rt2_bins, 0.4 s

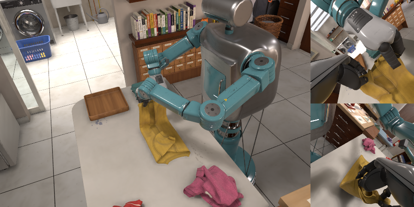R 422 -28 160, 0 -14 -99, 2 99 -14, 0, tips 15 45 122, 25 51 124, 4 54 124. L 522 -25 161, 1 -13 -99, -8 99 -14, 2, tips 17 -42 122, 22 -58 125, 5 -58 124. Base. Camera 758 908 899, -24 -76 -61, -93 35 -7

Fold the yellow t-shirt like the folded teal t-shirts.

0 128 154 134 121 127 128 255 128 128 128 128 128 128 128 128 128 128 154 134 121 126 125 255 128 128 128 128 128 128 128 129 128 128 128 128
